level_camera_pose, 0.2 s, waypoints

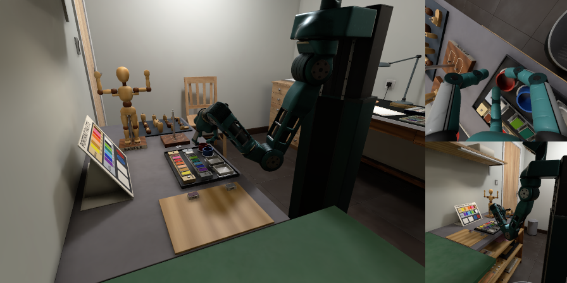R -49 359 932, -19 85 49, 33 53 -78, 37, tips 0 -25 151, 24 14 152, -24 14 152. Base. Camera 1215, 0 37 93, 100 1 0
R488590483481585549533553422037t500500500i500500500m500500500 B500500500

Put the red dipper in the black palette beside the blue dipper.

R488589483481585549533553422051t500491501i505503500m495503500
